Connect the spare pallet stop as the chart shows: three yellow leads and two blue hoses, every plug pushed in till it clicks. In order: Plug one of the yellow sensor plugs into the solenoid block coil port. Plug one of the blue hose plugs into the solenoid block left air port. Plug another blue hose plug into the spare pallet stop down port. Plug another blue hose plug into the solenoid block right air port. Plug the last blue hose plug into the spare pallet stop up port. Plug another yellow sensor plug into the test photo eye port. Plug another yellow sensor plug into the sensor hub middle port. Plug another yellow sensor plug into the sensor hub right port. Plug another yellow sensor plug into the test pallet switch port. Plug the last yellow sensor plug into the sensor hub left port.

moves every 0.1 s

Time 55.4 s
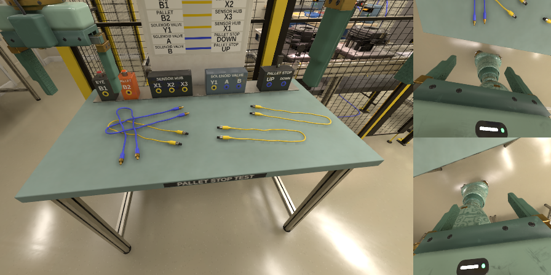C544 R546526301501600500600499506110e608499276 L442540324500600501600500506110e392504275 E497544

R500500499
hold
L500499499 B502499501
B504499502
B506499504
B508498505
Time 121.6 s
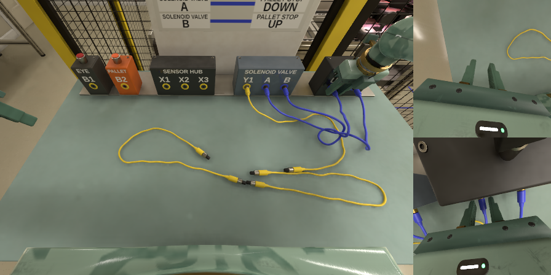C557 R609604361500597526600500499028e623539277 L403572308507597525596500474028e361535235 E500557

hold
R500498499 L501500500500501500500
R500493498 L507500500500504500500
R500486496500499500500 L516501500500509500500
R499475488500498500500 L530503500500518500500
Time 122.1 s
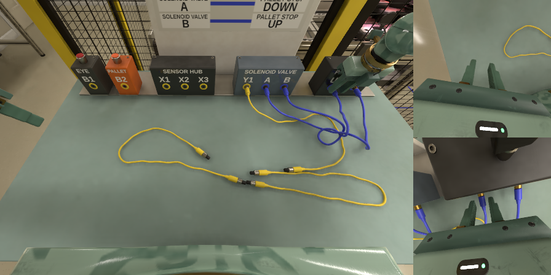C557 R609600359500597526600500501028e624537275 L408572308509597524593500464028e361535237 E500557

R496466478500498500500 L544504501500527500500
R492464465500496500500 L555505501500533500500
R489467454499493500500 L560508501500537499500
R488470448499492501500 L562510501500538499500e515490549
R487472445499492501500 L563512500500539499500e521492553
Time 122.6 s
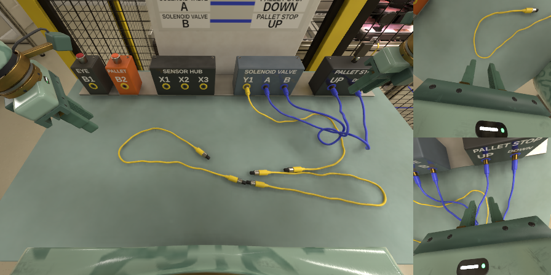C557 R604582338497596527599500511028e633533259 L438577309521597513552500415028e366530258 E500557

R487476444499492500500 L562513500500539499500e526496554
R486480443499492500500 L561515501500538499500e533501555
R487485447499492500500 L560517501501537499500e539505553
R489488454498493500500 L559518500501537498500e544511549
R492492467498495501500 L558520501500537499500
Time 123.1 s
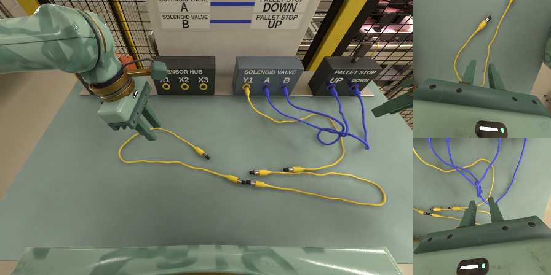C557 R597573311494596526597499524028e638534238 L471586310525597495484500401028e386531288 E500557

R495496480499497501500 L556521502500535499500
R497498490499498500500 L552521502501533499500
R499499496 L544518501501528499500
L531513500501520499500
L519508500501512499500
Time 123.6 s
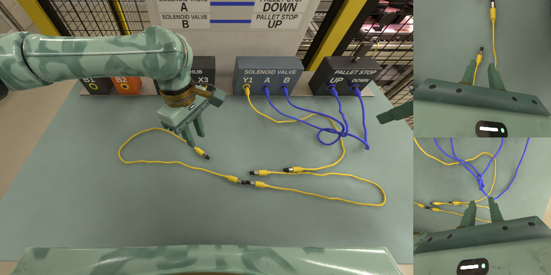C557 R596572307493597525597500526028e638535234 L494596310520597483438499422028e411540304 E500557

L509504501501506499500
hold
hold
hold
L499504499
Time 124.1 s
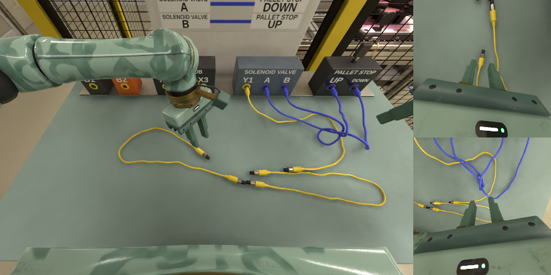C557 R596572307493597525597500526028e638535235 L495596311520597484435500424028e414541304 E500557

L500510499
L500520499
L500527499500499500500
L500528499
L500524499
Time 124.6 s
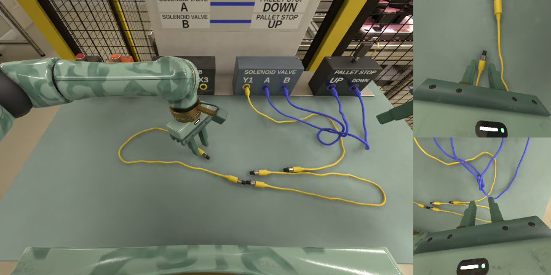C557 R596572307493597525597500526028e638535235 L495609310520597483436500423028e414548304 E500557

L500518499
L500511499
L500506499
L500501500500500500472
hold
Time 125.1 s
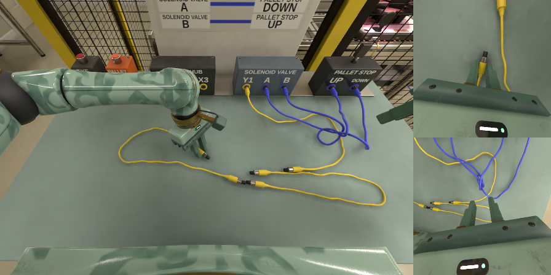C557 R596572307493597525597500526028e638535235 L495613310520597484436500423014e415552303 E500557

hold
hold
hold
L499494499
L499485499
L499471500500499500500
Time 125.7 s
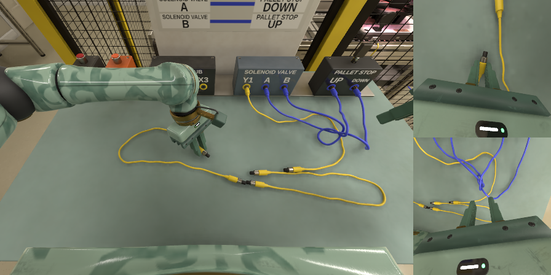C557 R596572307493597525597500526028e638535235 L495609310520597484436500423013e414550303 E500557

L495461502500497500500
L481461508500486500500
L465468514499474500500
L453483519499467500500
L449495521499464501500
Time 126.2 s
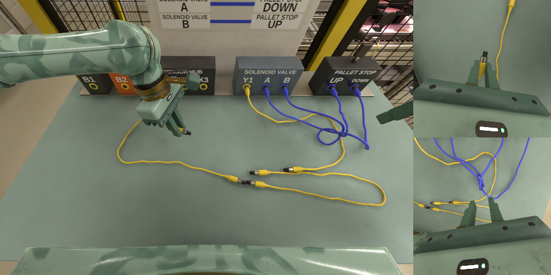C557 R596572307493597525597500526028e638535235 L479593317526596493472500404013e400538298 E500557

L448499521500462501500
L447500522500461501500
L447500521500462501500
L446500522500462501500
L446500522500462500500
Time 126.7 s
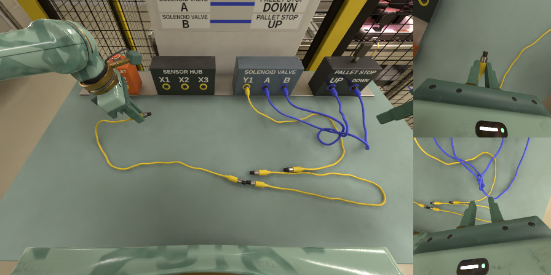C557 R596572307493597525597500526028e638535235 L450593329524596511543500410013e380536282 E500557

L445500522500462500500
L445500521500462501500
L445500521500462501500
L445499521500462501500
L446500521500462501500
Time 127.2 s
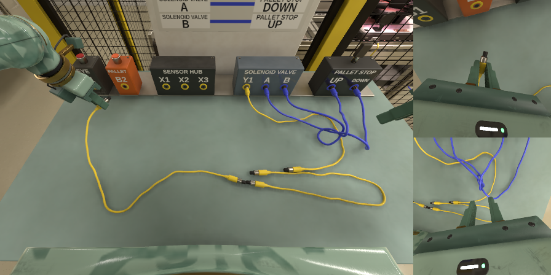C557 R596572307493597525597500526028e638535235 L419593340511597524592499462013e372535270 E500557

L451503521500466501500
L458507522500471501500
L473514523500481501500e506502511
L487519524500490501500e510503517
L496517520e510504516
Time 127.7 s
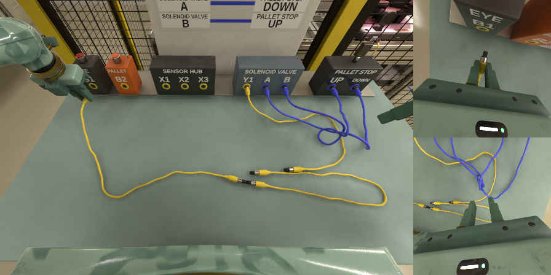C557 R596572307493597525597500526028e638535234 L403599352500597525600500500013e373536272 E500557

L500513513
L501507506501501500500
hold
hold
L501499499
L500499500
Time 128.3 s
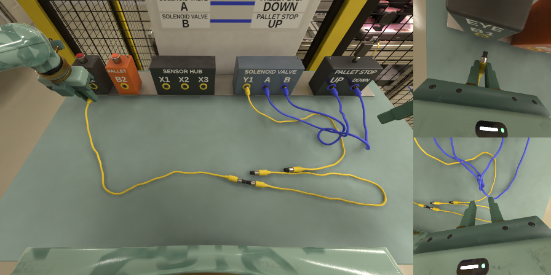C557 R596572307493597525597500526028e638535234 L403602355500597526600500500013e375537275 E500557

L498499503
L496499505
L494499507
L494499507
L495499507
